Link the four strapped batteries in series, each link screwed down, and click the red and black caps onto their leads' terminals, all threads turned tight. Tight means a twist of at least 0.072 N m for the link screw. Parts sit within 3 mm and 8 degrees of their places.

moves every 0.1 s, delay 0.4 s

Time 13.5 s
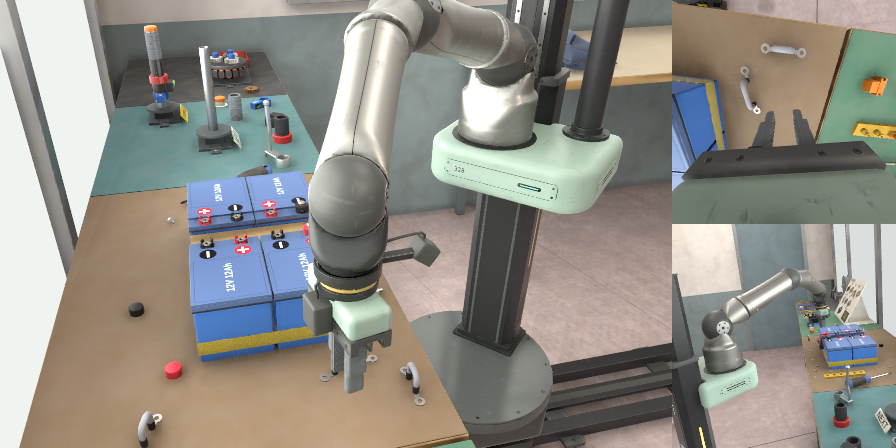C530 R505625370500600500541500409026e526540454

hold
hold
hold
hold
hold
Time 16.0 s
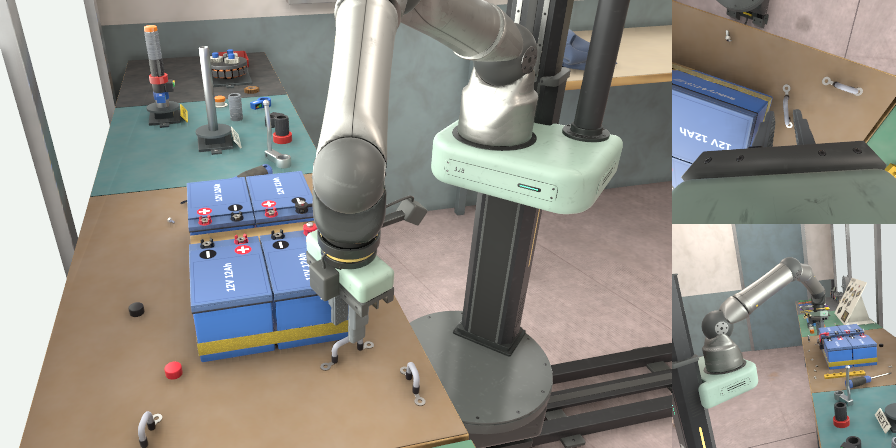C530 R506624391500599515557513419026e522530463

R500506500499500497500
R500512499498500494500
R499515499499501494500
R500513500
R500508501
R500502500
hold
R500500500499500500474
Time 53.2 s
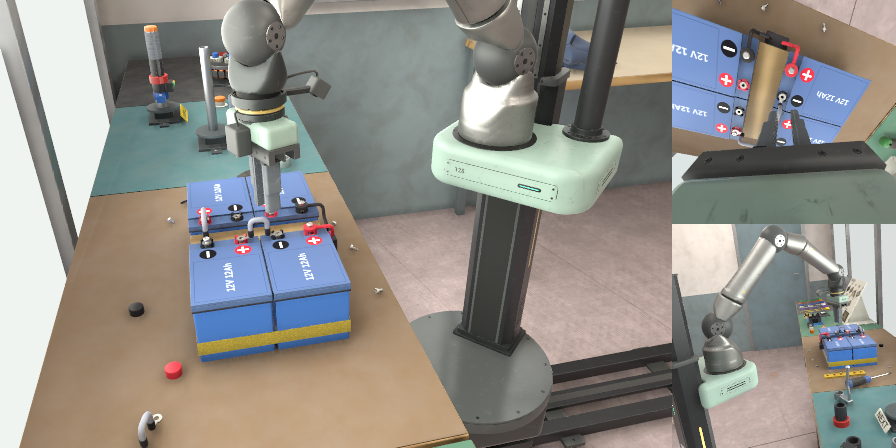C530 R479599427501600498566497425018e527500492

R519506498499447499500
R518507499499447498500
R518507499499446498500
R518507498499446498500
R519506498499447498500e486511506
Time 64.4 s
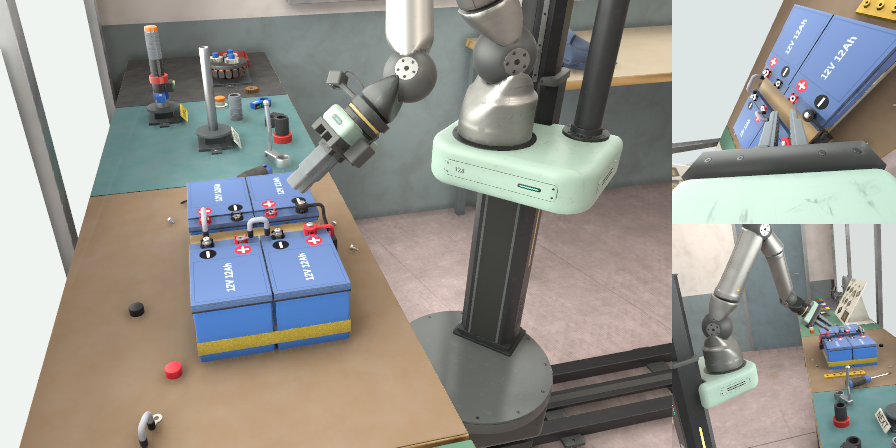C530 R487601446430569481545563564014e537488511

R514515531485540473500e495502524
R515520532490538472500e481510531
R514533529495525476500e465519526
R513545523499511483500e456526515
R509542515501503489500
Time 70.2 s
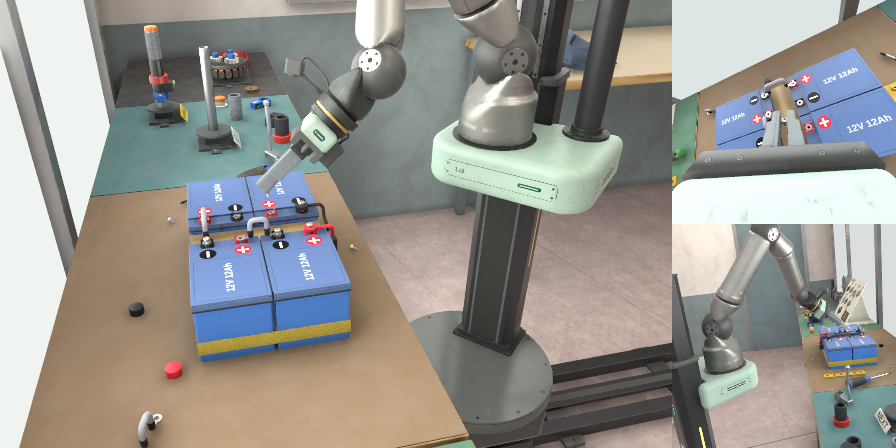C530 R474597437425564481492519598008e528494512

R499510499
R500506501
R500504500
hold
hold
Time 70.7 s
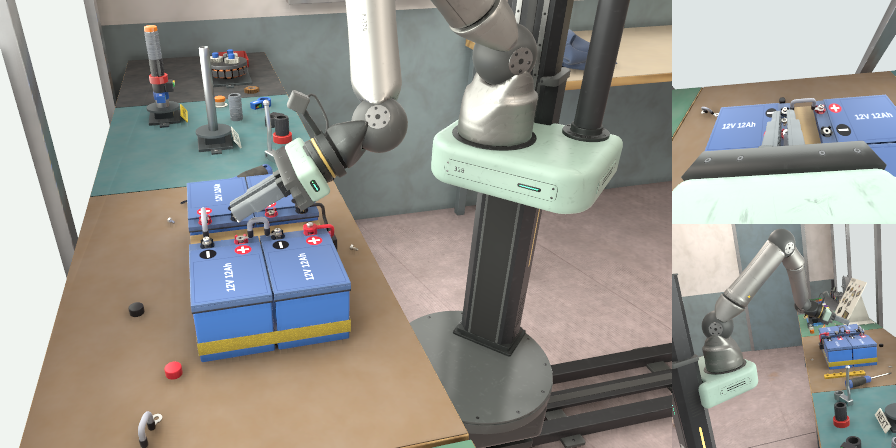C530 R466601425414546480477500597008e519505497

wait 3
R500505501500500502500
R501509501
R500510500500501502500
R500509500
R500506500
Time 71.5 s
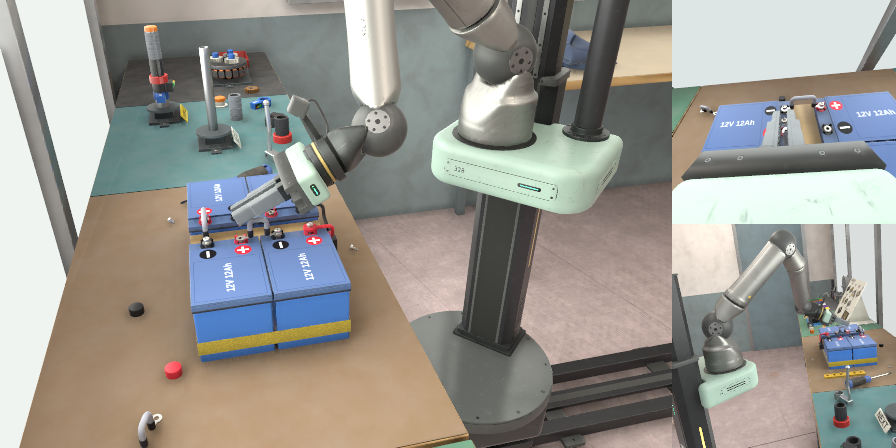C530 R467602425414547480477500597008e518506496

R500503500
hold
hold
hold
hold
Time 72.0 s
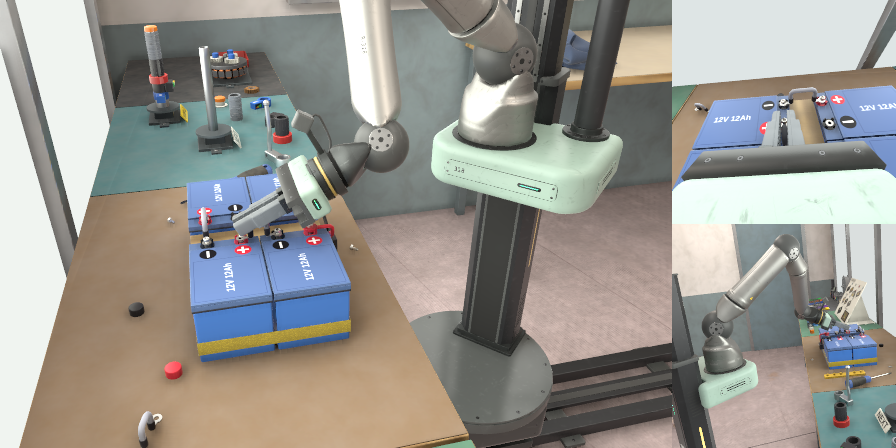C530 R467606426412544481478500598008e516510493

hold
R500500500500499499500
hold
R500502500
R500504499
R500504500
R501504500
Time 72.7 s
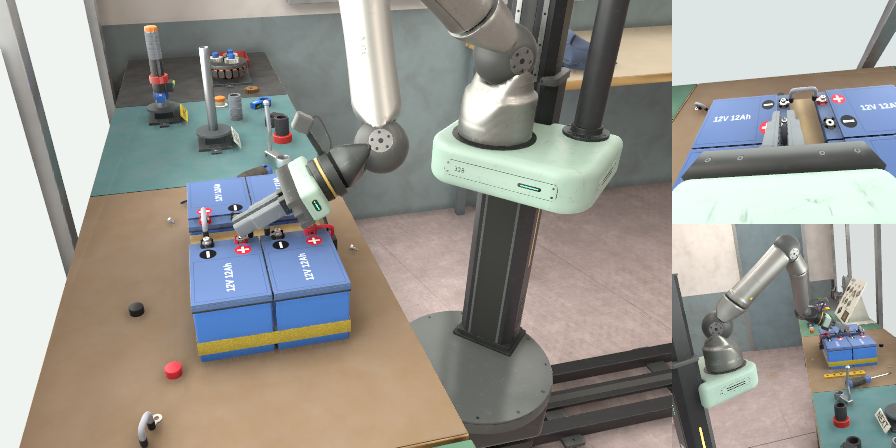C530 R467607426413544480478500598008e516510494

R501504500
R501505500
hold
R500502500500500500500
hold
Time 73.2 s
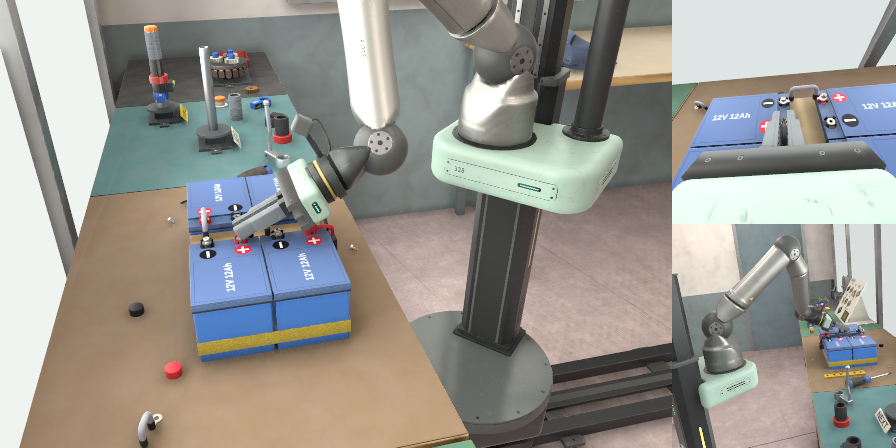C530 R467608426413545480477500597008e515511493

hold
R500500500
hold
hold
hold
R500500500500500500510
R500500500500500500506
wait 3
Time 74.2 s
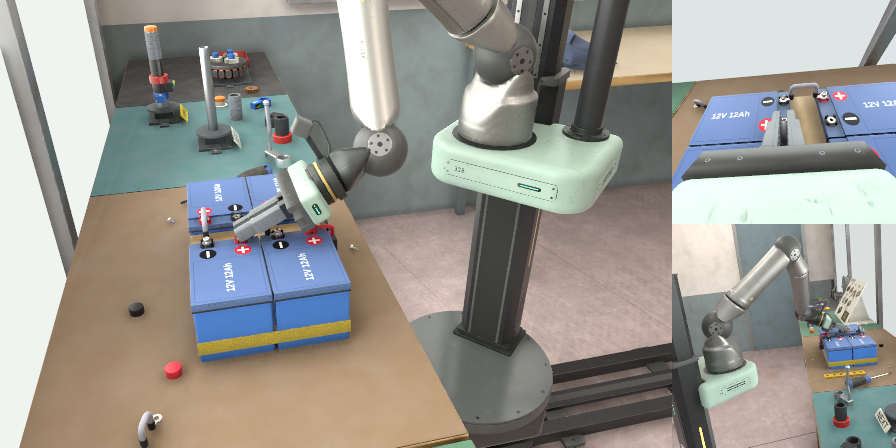C530 R467609426413545480477500597008e515511493

hold
R500495500
R500488500499501500500
R500476498496505498500
R498468494490510496500
R496476489479521492500e502497501
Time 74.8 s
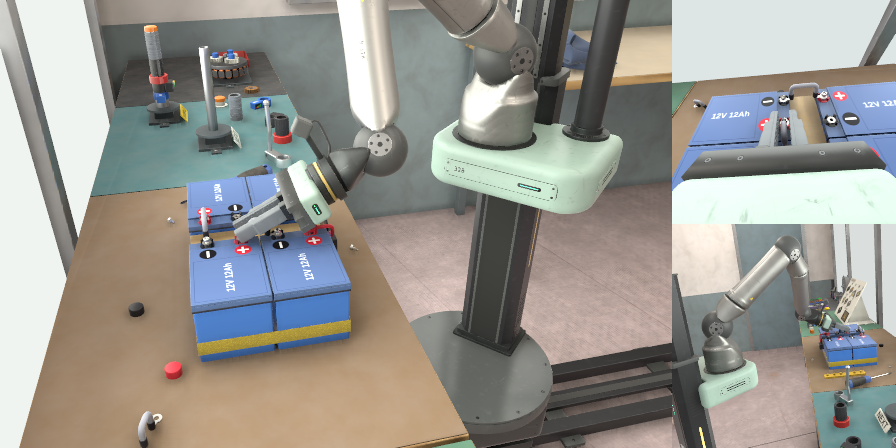C530 R467609426413545480477500597014e515511493

R494490485470531489500e491512493
R494499482466535489500e488519487
R495502482464536490503e488521486
R495504483464537490500e488522487
R495505483464537491500e489522487
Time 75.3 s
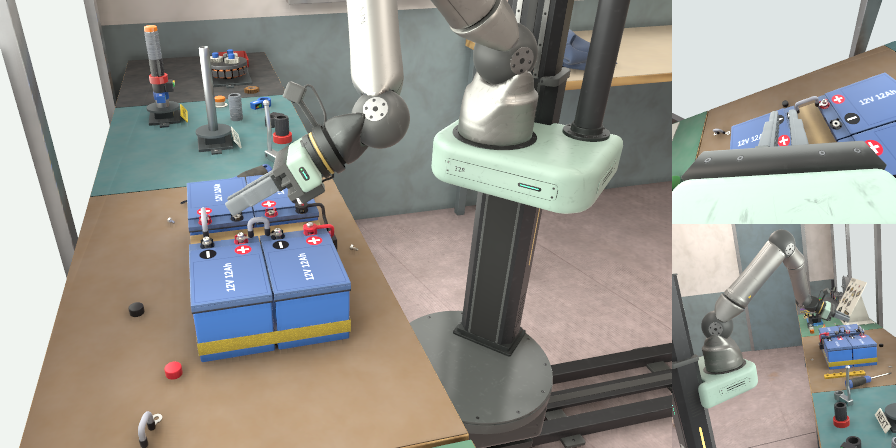C530 R465597422414550490503525597014e519506495

R496506482465537492500e490521488
R496506482465538493500e491520489
R496505482465538493500e492518490
R497505481465538494500e493517492
R496505481465539494500e494517493
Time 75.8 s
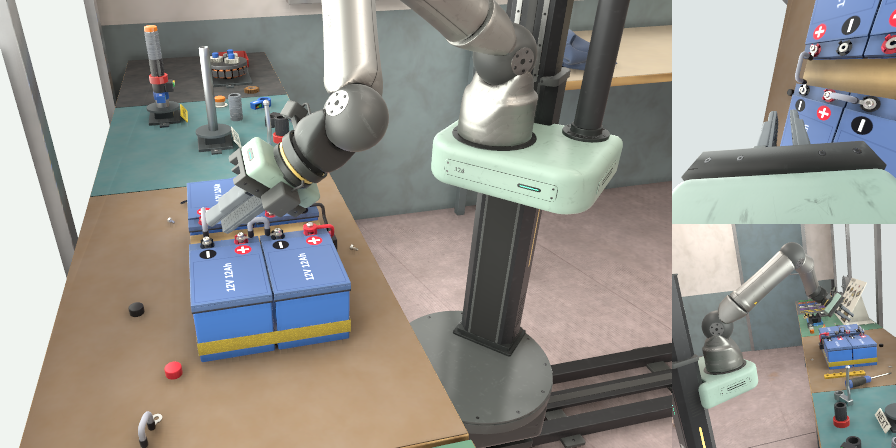C530 R463598412425565509564568536017e513517488

R496505480466539493503e495516494
R496504480467540493500e495515494
R496505479467540493500e495514495
R496505478468540493500e496513496
R496504478468541492500e496512496
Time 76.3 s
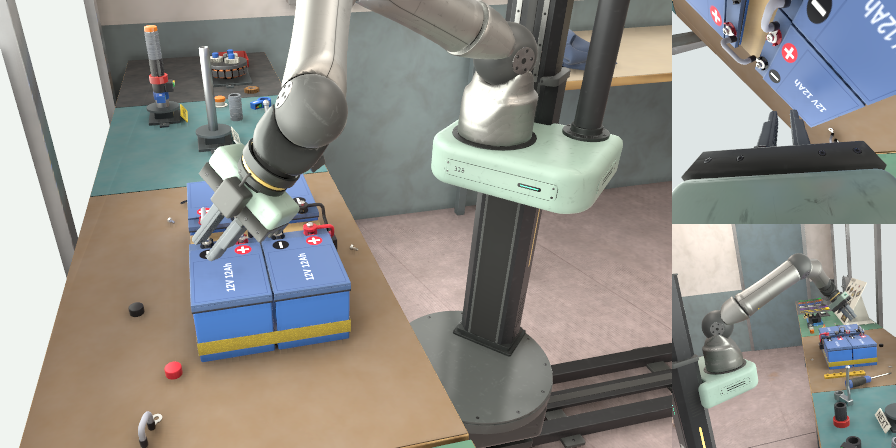C530 R461601403441580510566555449017e508528482

R496504478469542491500e496512497
R494503478469542490503e496512498
R495503477470541489500e496511498
R494503477471542488500e498510498
R494506477471542487500e497511497
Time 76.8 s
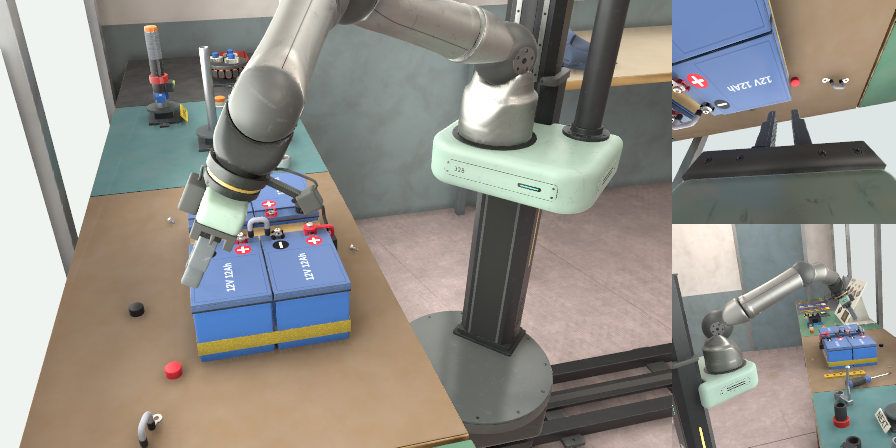C530 R458603391456590497505499400020e506535479

R494508477471542486500e497511498
R494512476472542485500e498514496
R493516475474540485503e499518493
R493518476480528489500
R493519476487515495500e508515483
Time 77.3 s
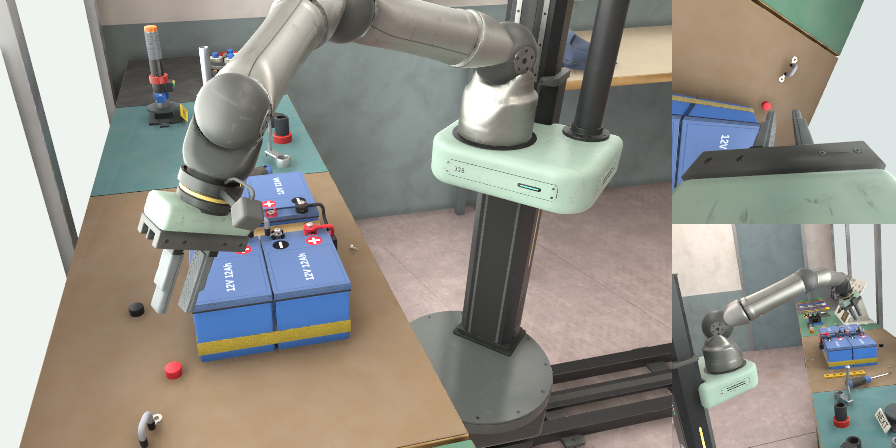C530 R455606378465591476430458442023e504542477

R493520476490509498500e516506475
R493518478492505500500e517506475
R493515482495501502500
R495515488498499502500
R498511495
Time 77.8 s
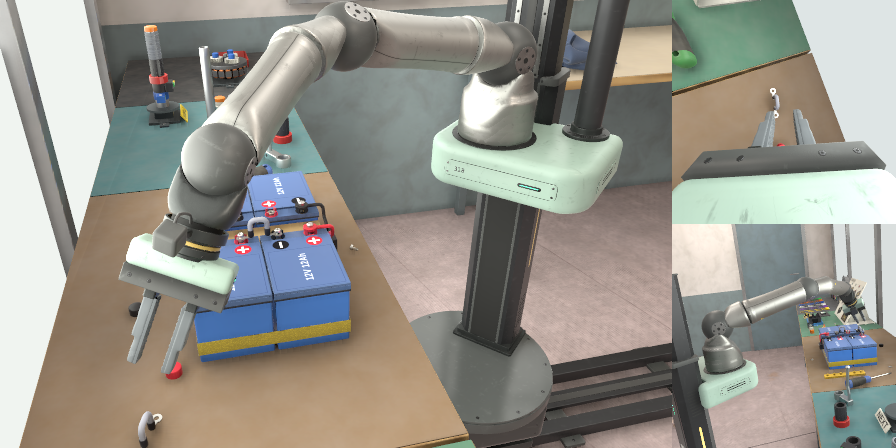C530 R451616364466585459406468513026e505551471

R500506499500499501500
R500504500
hold
hold
hold
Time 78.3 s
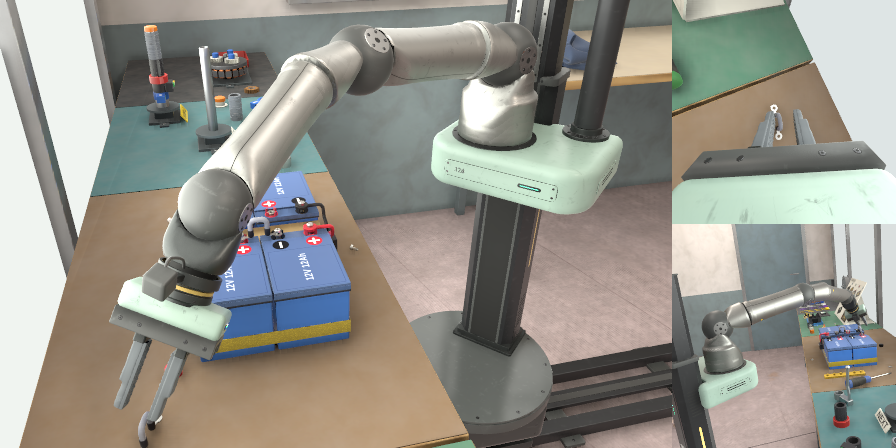C530 R448623357463581454407467517026e511558462

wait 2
R499506501
R499512502
R499514502
R500512501
R500507500
hold
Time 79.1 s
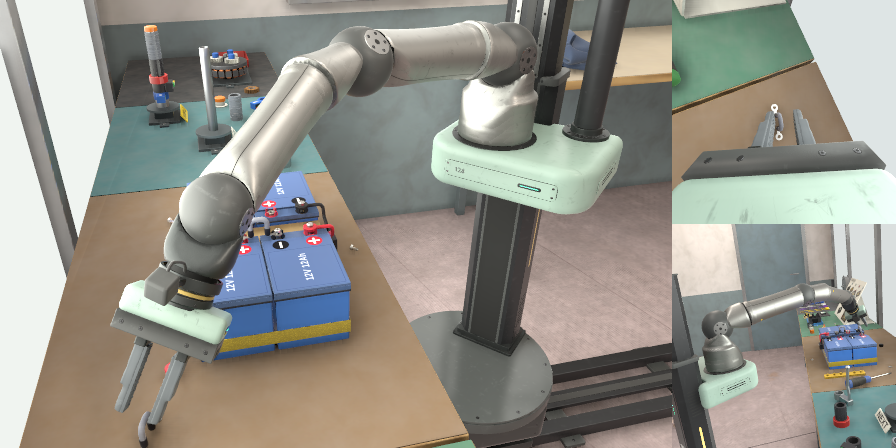C530 R448625357463581454407467516026e511558462

hold
R500500500500501500474
hold
R500500500
hold
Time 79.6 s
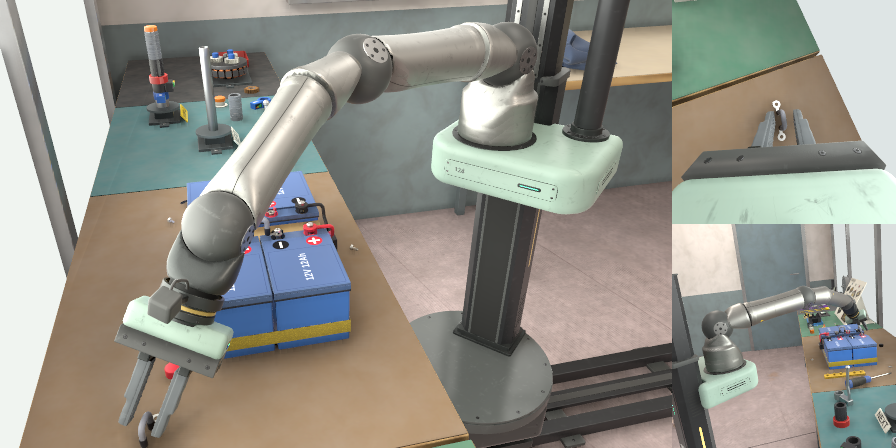C530 R448630358463581454407467516026e511561462

hold
hold
R500496500
R500489502501499500500
R502478510504493500500
R505471520508487500500
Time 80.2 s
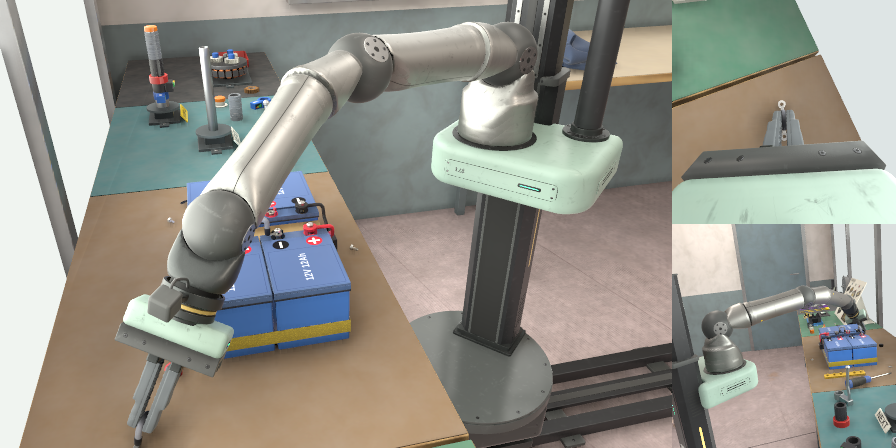C530 R448630358463581454407467517007e511560462

R507465530512480500500
R510463536514474500500
R511461540514471499500
R512462543513469498500
R513470547513466497500
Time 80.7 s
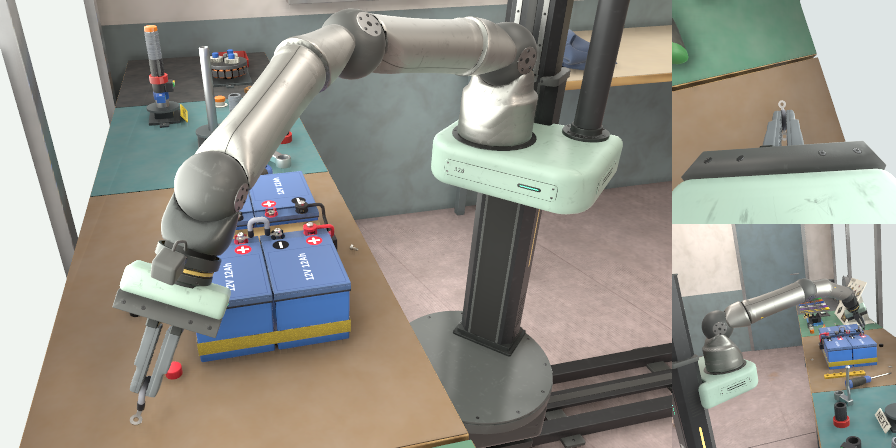C530 R449621362467583456406466505007e508553467

R514477552512462496500e487490534
R515482555510458495500e485497535
R515485556508456493500e488500534
R516488557505456491500e488502531
R516490557502457490500e488505530
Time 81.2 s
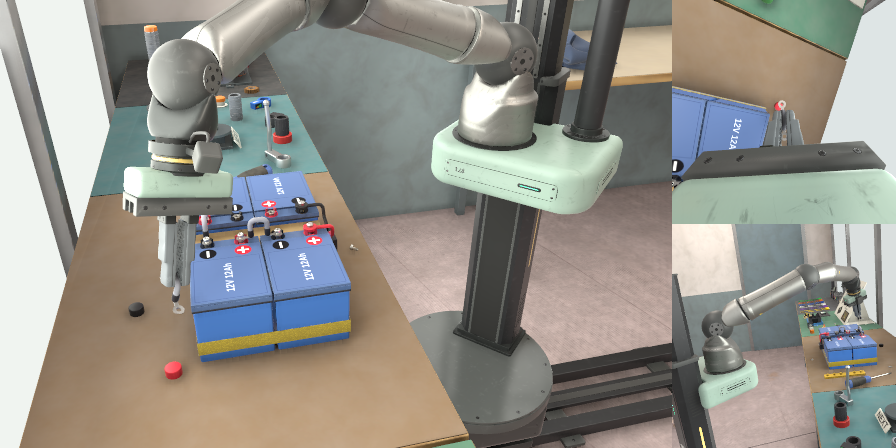C530 R456600387493594468424474440007e502538485

R515494558500458488500e489510530
R515500558498462486500e489513530
R514509554500473485500e491514529
R513517548502485485500e491517525
R510518534503493488500e493516518
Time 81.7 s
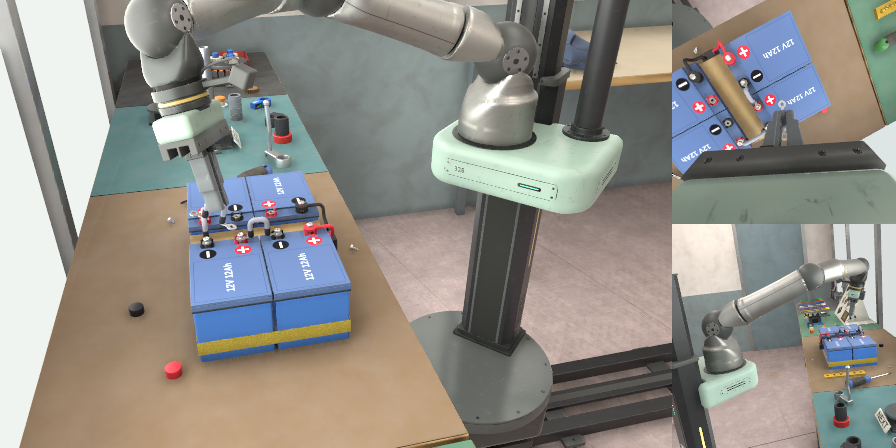C530 R465593418526595484490486401007e495537504

R505516522503497493500
R503512510502499497500
R501509504
R500506501
hold
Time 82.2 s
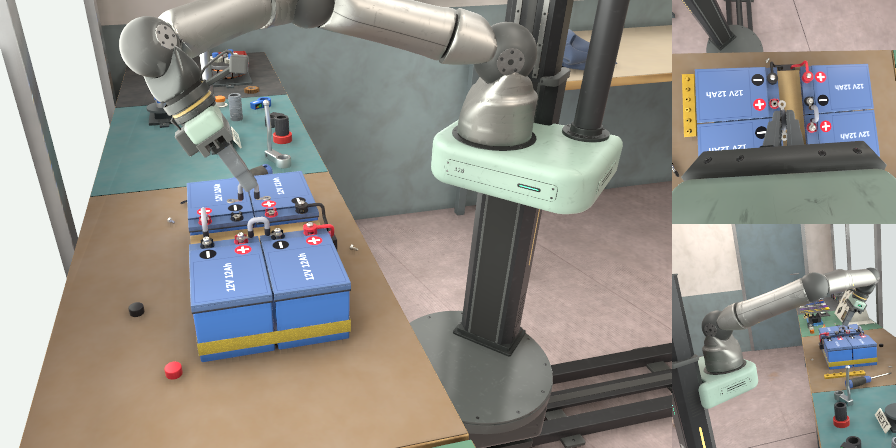C530 R471599443551586498522485404007e491545519

R500501499
hold
hold
hold
hold
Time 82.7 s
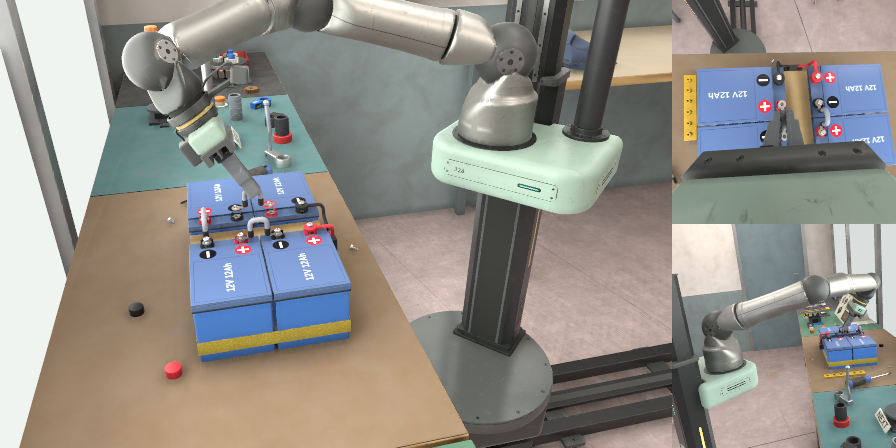C530 R472602445553585499522486403007e490547520

R500503501503500500500
R500506501505499501500
R500508500
R500507500501500500500
R500505500
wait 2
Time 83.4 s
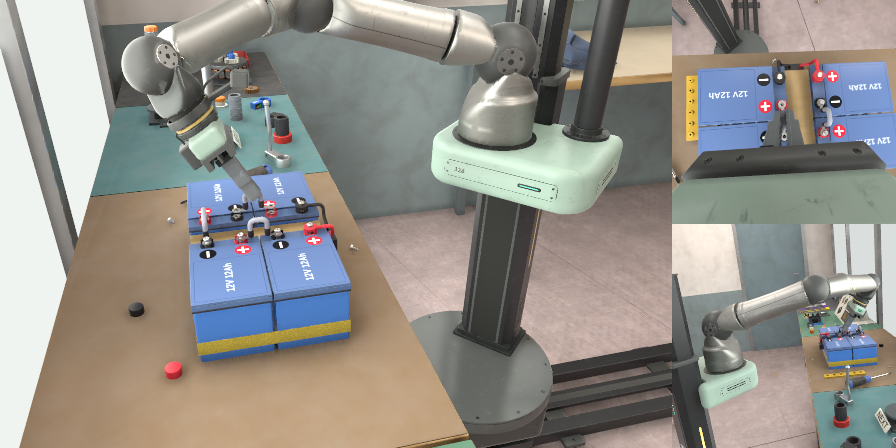C530 R472604445553585502522489403006e490547518

R500501500500500500513
hold
hold
hold
hold
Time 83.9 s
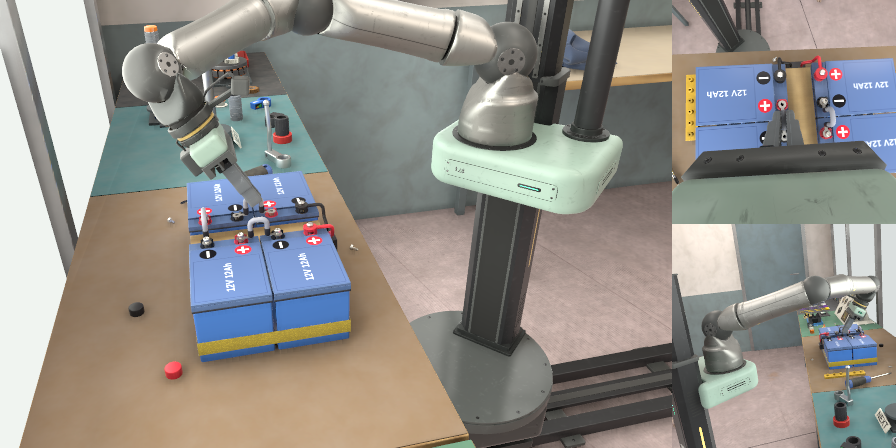C530 R472606445553585504522490403006e490548518

hold
R500493500
R500486500499498501500
R505480501493489502500e502492509
R511479504486477504500e501492518
R517486506480465506500e501494524
R521496506476457507500e500500528
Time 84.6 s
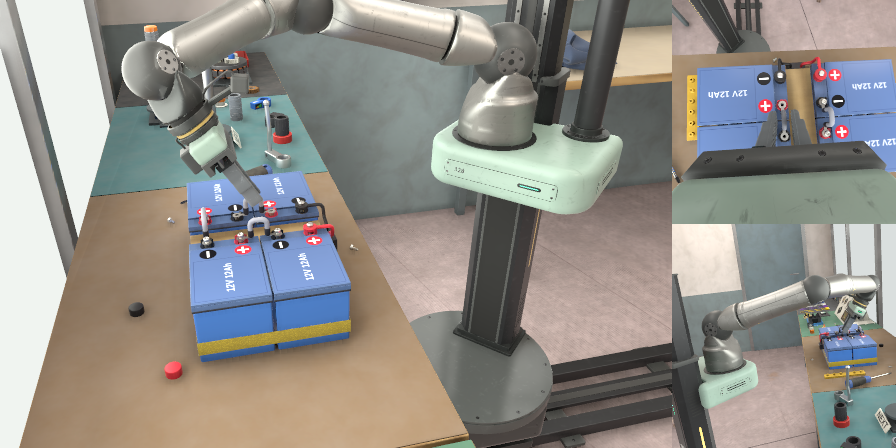C530 R472604445552585504523490403019e490547518

R521501507476453508500e499505528
R521503508478451508500e499509526
R522505507480450509500e499511522
R522507507481450509500e499514521
R522508507483450509500e499515518
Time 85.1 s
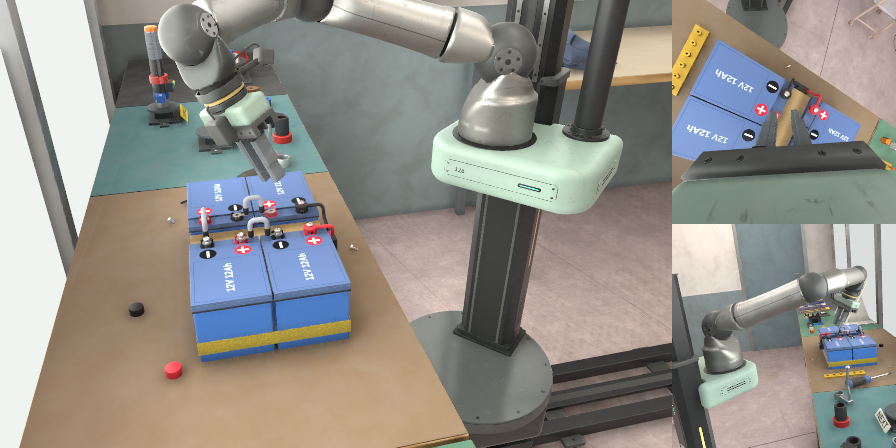C530 R480597447541591502574468440020e491544528

R521508507486449510497e499515515
R521507507488448511497e499515512
R523509507489449511500e500513512
R527516509492456513500e501511513
R529525509495466515500e501510510
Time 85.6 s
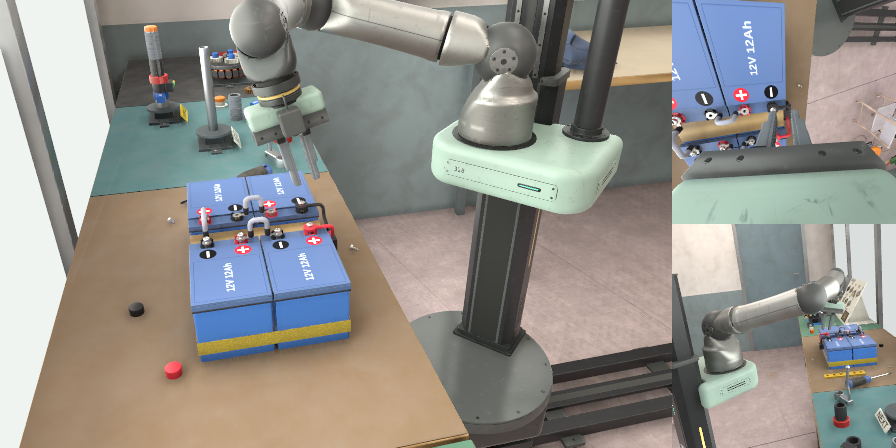C530 R492601451523597498590480538020e490550541

R520539506497481510500e499518508
R509549503499494504500e498523502
R502543501e498520500
R501531500e499516499
R500519500e499512500
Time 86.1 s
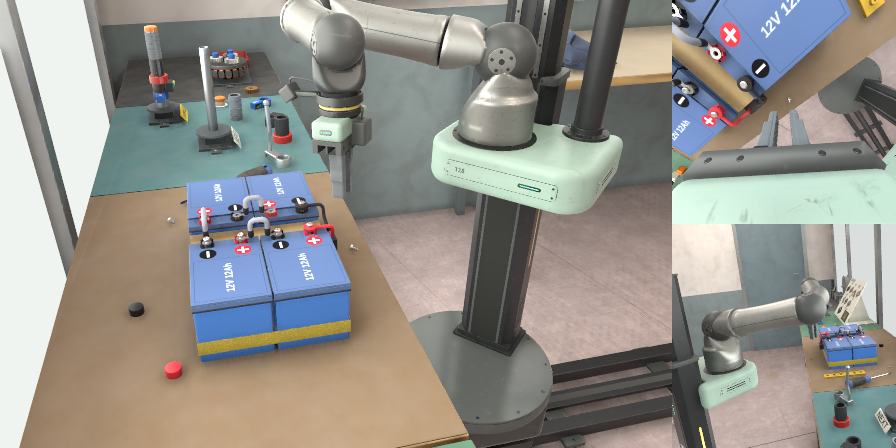C530 R506610455500600494536506593017e490557547

R500511500
R500506500
R500504500
hold
hold
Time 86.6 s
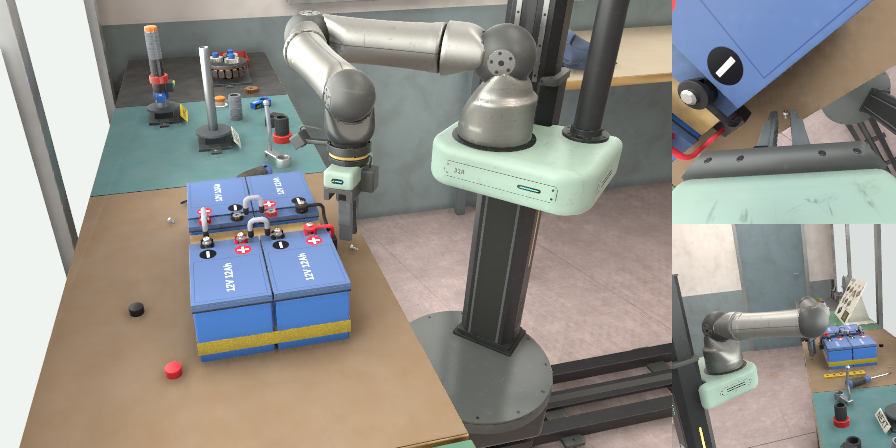C530 R507628456499600493534507594017e490567548

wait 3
R500505501
R500510501
R500510500
R500508500
R500505500
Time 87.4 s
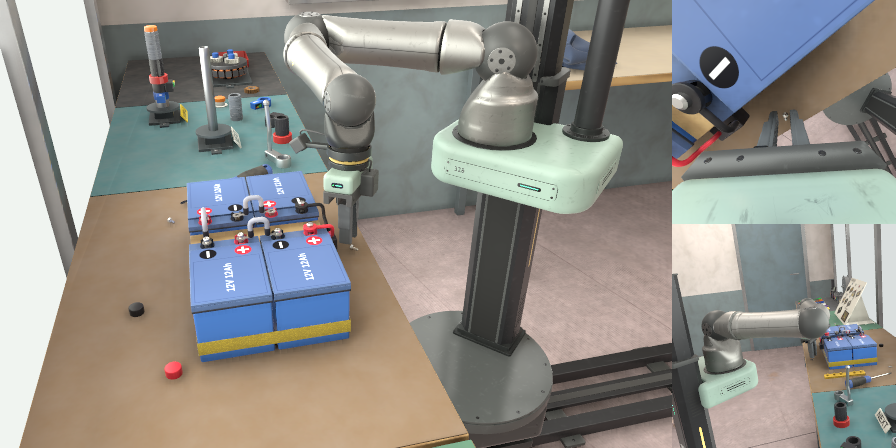C530 R507630456499600493534507594017e489568548

R500503500
R500502500
hold
R500501500500500499494
hold
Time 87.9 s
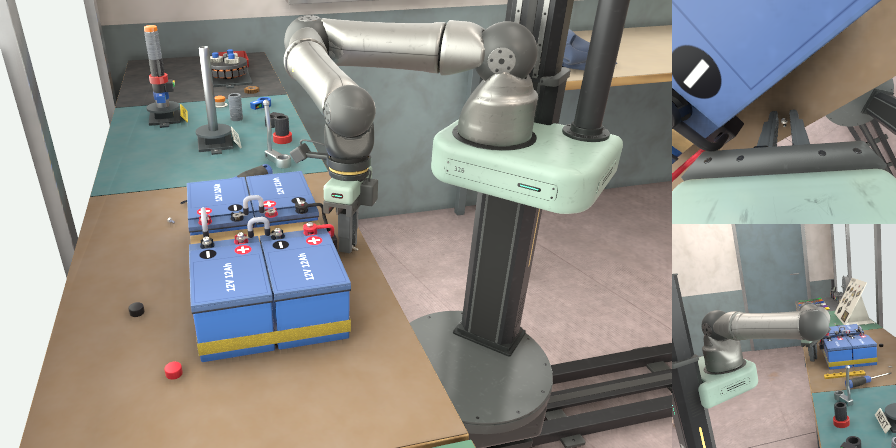C530 R507634456499600493534507594017e489570548

R500501500500500500495
R500500500500500500497
R500500500500500500497
hold
hold
hold
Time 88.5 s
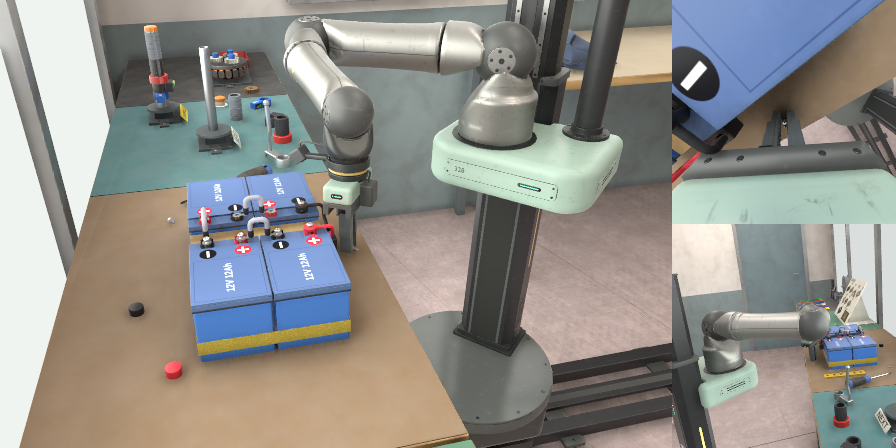C530 R507635456500600493534506594009e489570548

R500495500e500502502
R500487500
R499474499499500501500
R498463499499499503500e502476500
R495453499500498505500e502472499
R492448497499496509500e503469498
R482455494498490520500
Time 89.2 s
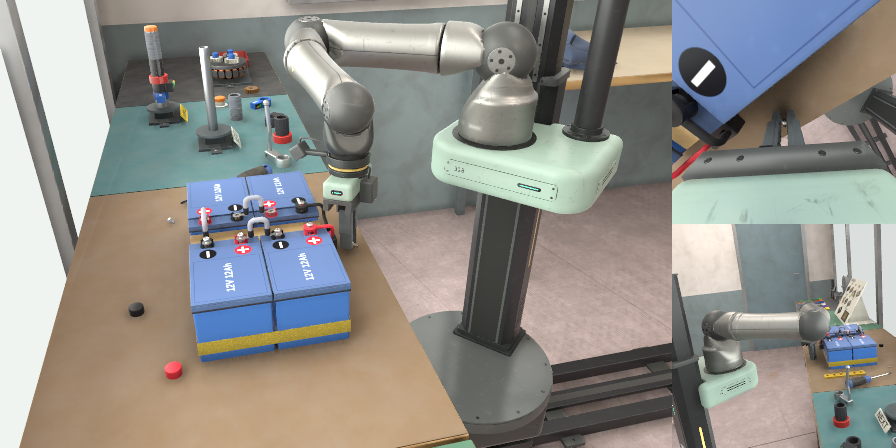C530 R507632456500600493534506594008e490569548

R472468491499484531500
R467478489501482536500e506467491
R466484489503483539500e505472488
R466486489504485540500e506472482
R468488489506487540500e505475477
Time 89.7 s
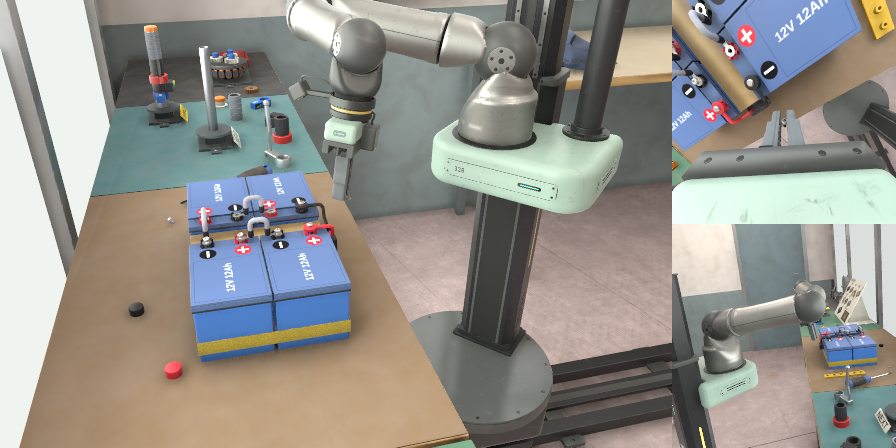C530 R502608454482598490524514596008e491553548

R469494489505491539500e501486469
R473501490502495535500e500490462
R484511494500498522500e501490465
R494518498499499509500e502494474
R498517500499500503500e502496482
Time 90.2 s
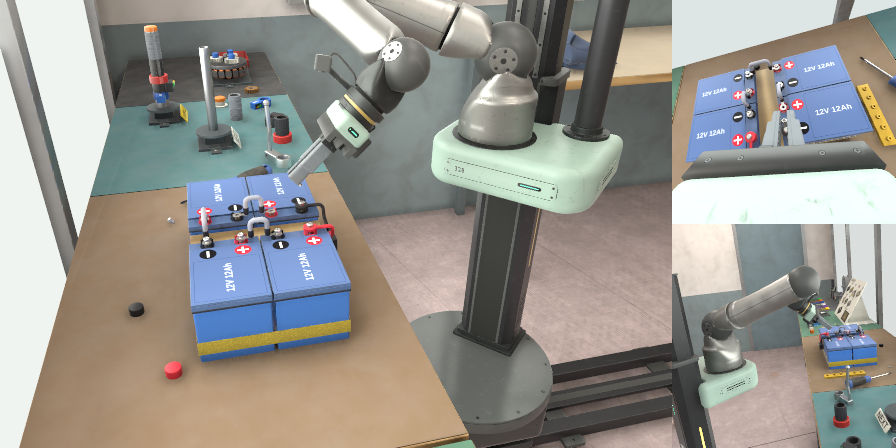C530 R484598449425563482484509598008e494536539

R499511500e502496488
R500506500e503495492
R500504501e503494494
hold
hold
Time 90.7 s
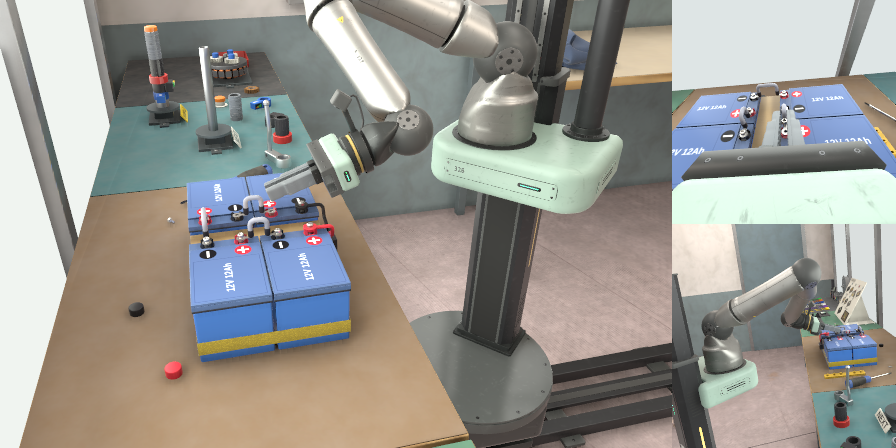C530 R476603446408534478477500597008e495532524

hold
hold
hold
R500501501500500501500e502497496
R499502501e504494492
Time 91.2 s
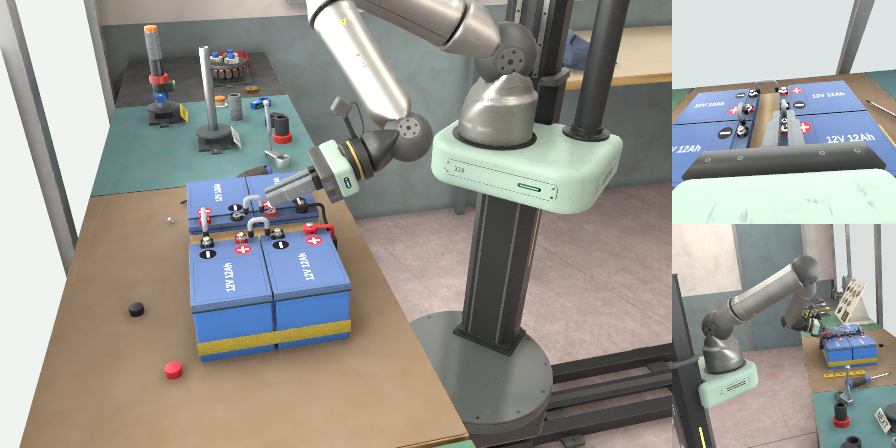C530 R476605446408533479477500597008e496530521

R500502500500500501500e504493491
Re504494492
R500501500
hold
hold
hold
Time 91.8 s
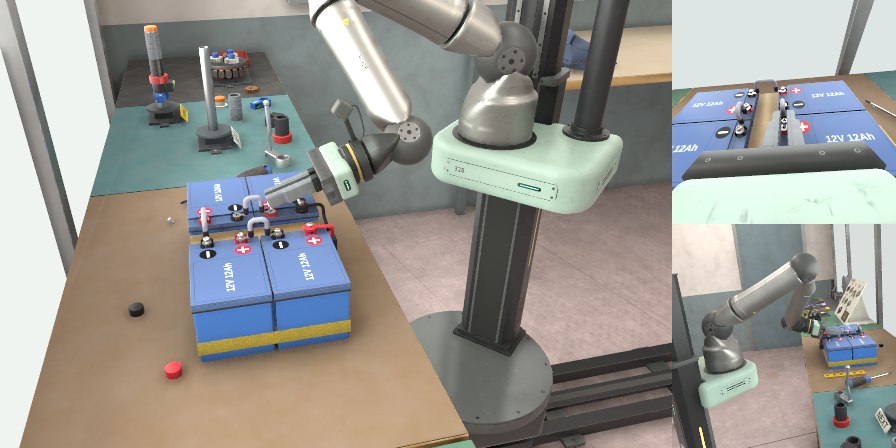C530 R476606446408532479477500597008e497528518

hold
R500500499
R500500499500501500500
hold
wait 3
R500501500500499500500
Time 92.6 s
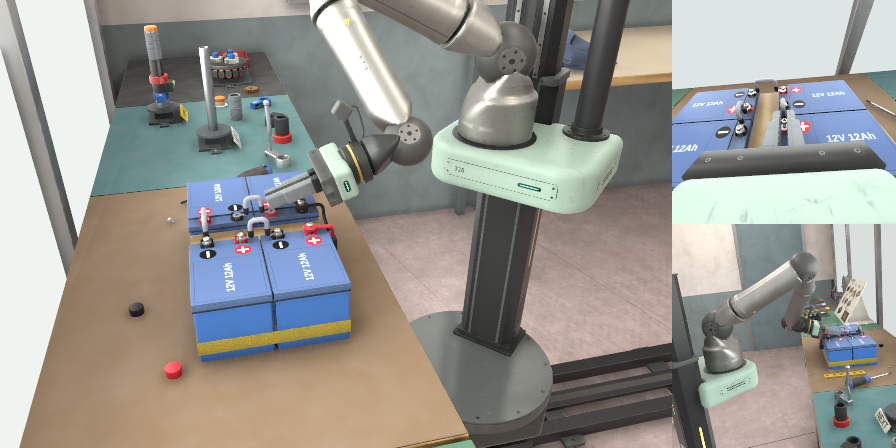C530 R476606446408532479478500597008e498527517

R500502500
R499503500
R500504500
R500504500
R501504501
hold
R500502500
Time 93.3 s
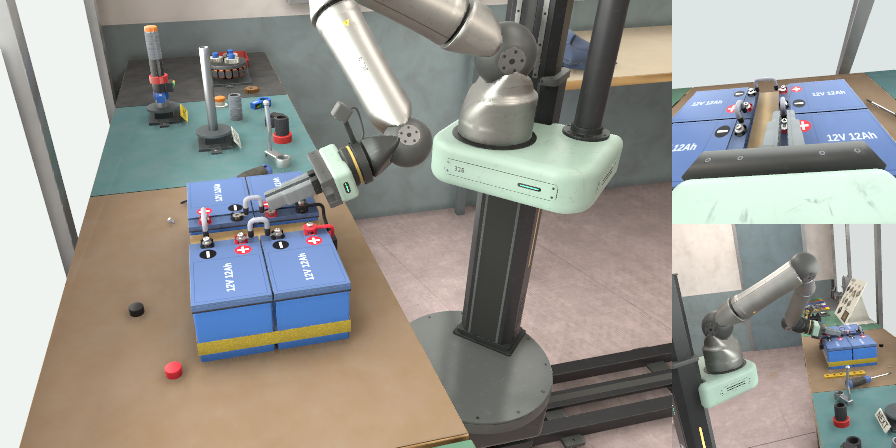C530 R475607446408532479477500597008e497528517

R500501501
hold
hold
R500501501501500500506
hold
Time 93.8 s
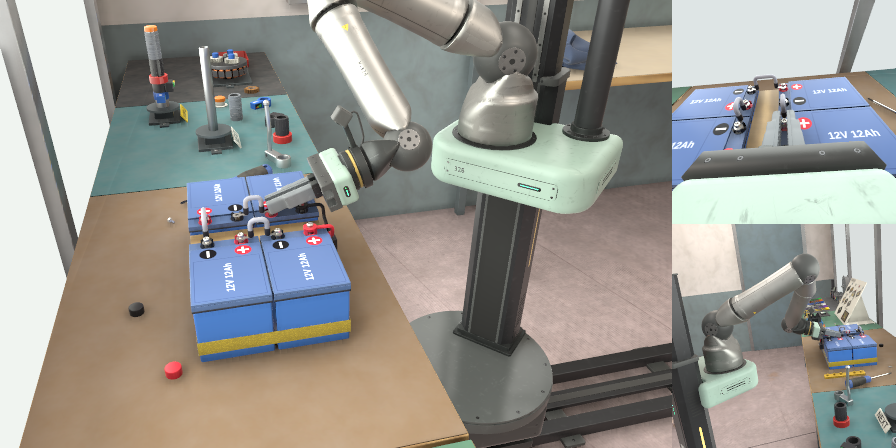C530 R476608446408532478477500597008e497529516

hold
hold
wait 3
R500494500
R500486500
R498474501499500498500e511479516
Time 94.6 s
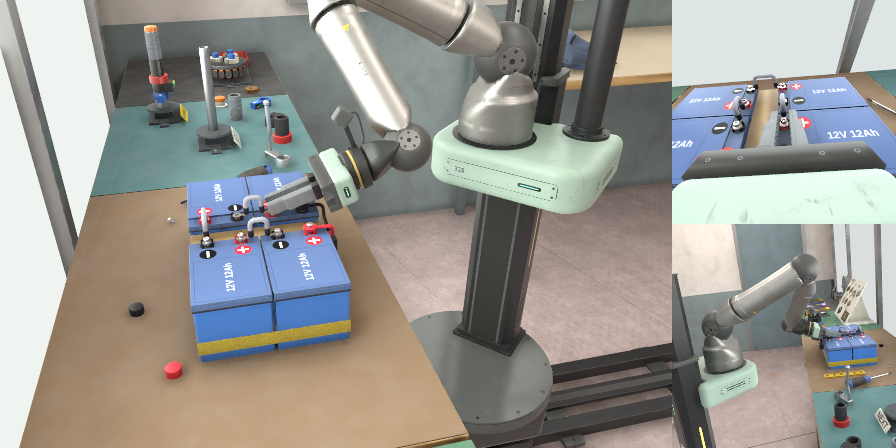C530 R476609446408532479477499597014e497529516

R493466504498501494500e516471530
R478475515494505482500e518473553
R463490523489508471500e517484569
R456502529487511465500e513498566
R456509530488513463500e507509552
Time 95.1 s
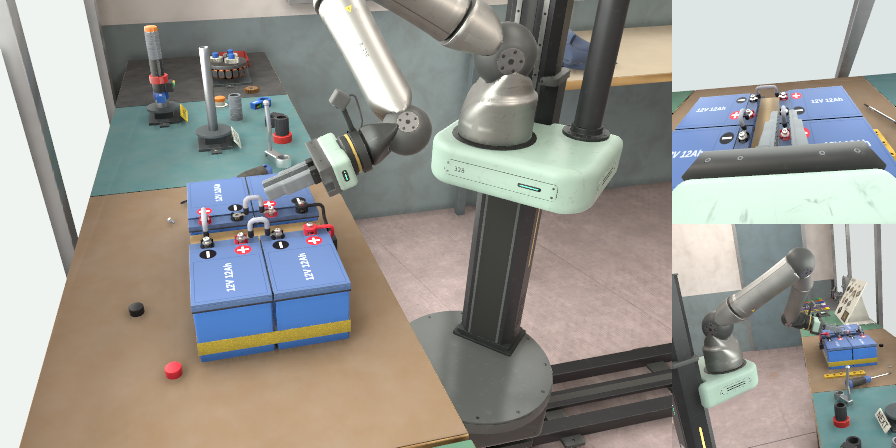C530 R475600446408534479478501597014e500523520

R455512530490515463500e498519536
R456511530492517464503e489529522
R457512529494519464500e481537508
R459514529497518464500e476541493
R463522527500515468500e473544481
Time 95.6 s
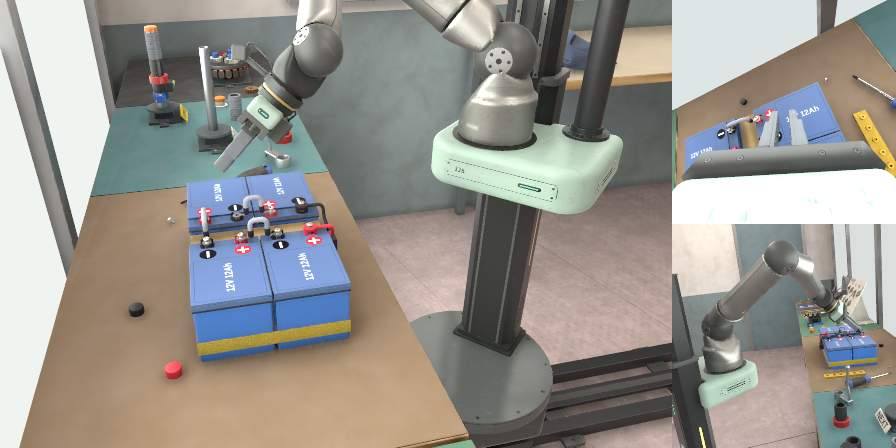C530 R457598458433572483501524597014e507518550

R468532523502511473500
R476542518503505480500
R483547512503501487500
R489539509502500492500
R493528506501500495500e494525490
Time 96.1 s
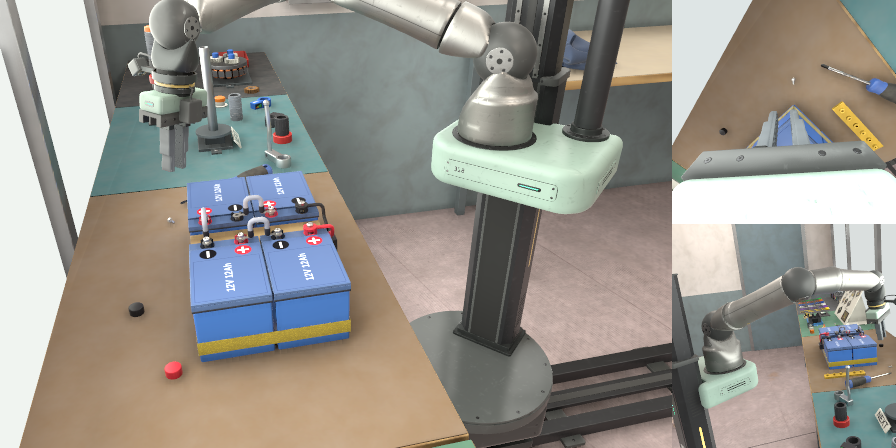C530 R432608476493599489550513586017e497538552

R496517503e496516495
R498510501
R500505500
R500503500
hold
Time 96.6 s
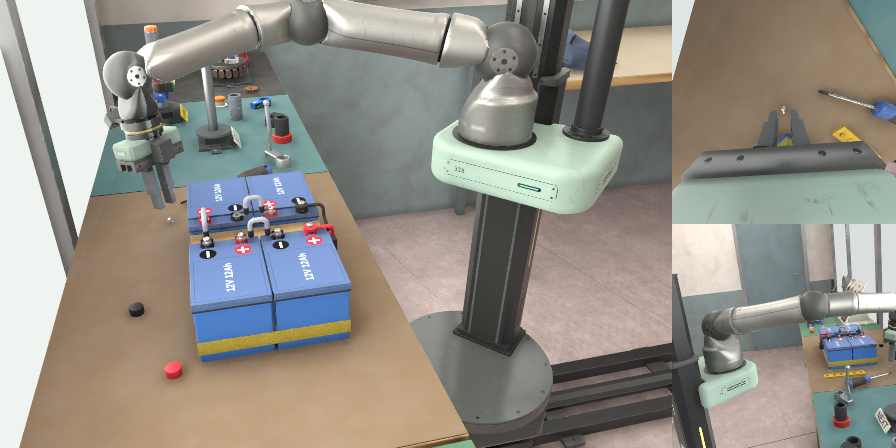C530 R425628482514599491553500585017e489557540

hold
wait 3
R501505499
R501510498
R501510498
R500508499
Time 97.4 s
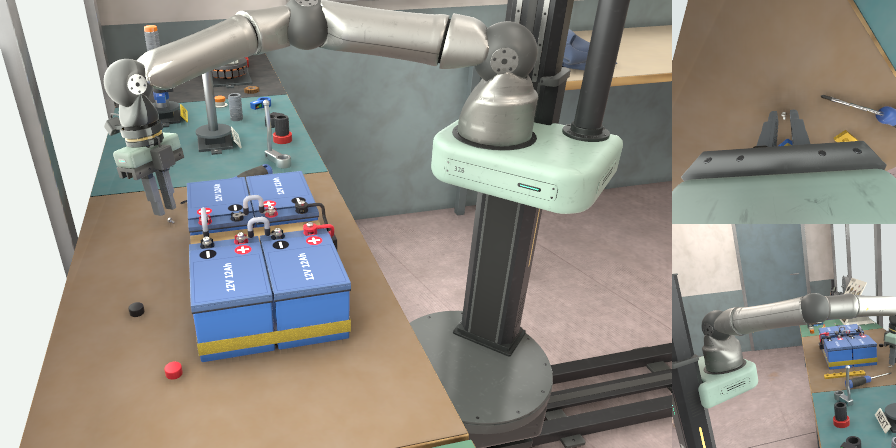C530 R424630482513599492553500585017e489559540

R500506500
R500504500
hold
R500501500500500499494
hold
